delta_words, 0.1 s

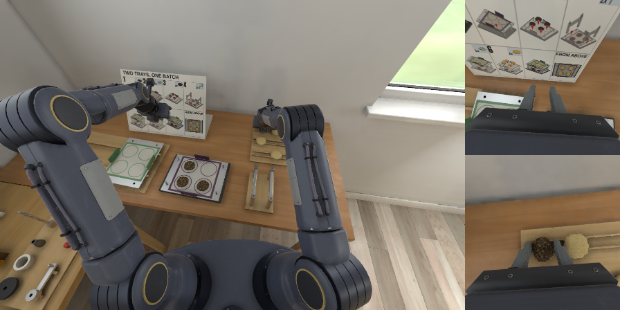R 163 689 688, 9 85 51, 99 0 -17, 46. L -290 542 602, 8 87 49, 99 0 -16, 28. Base. Camera 718, 0 80 60, 100 0 0

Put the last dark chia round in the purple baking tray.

R right 0 tipaway 0 close 1 L right 0 B500500500
